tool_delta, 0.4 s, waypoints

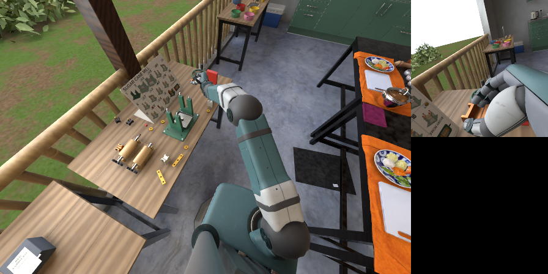R -72 605 756, -71 53 46, 49 -9 86, 24, tips 15 26 124, 21 65 125, 4 65 125. Base. Head 26 61. Camera 1626, 0 87 49, 100 0 0

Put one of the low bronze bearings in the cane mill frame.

R499501500500500500485t502517495i500489497m500494498 B434502460
